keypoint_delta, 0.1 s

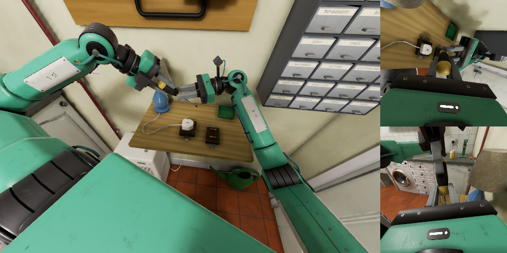R -38 272 412, -98 13 -12, -15 -17 98, 25. L -77 243 399, 67 71 22, 73 -69 0, 28. Camera 1332, 0 75 67, 100 0 0

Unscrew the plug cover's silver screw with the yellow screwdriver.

R499500500505505469496495530 L500500500480518501521480501
